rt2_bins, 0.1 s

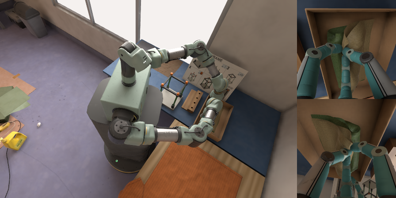R 572 151 878, 22 15 -96, -63 77 -2, 9, tips 0 4 145, 15 9 145, -14 8 144. L 625 300 879, 26 3 -97, 95 16 26, 7, tips 0 -1 146, 14 -10 145, -14 -10 145. Base. Camera 173 -427 1875, -5 53 -85, 97 21 7

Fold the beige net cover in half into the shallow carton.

0 129 127 132 129 127 128 243 128 128 128 128 128 128 128 128 128 129 128 132 128 126 128 249 128 128 128 128 128 128 128 128 128 128 128 128
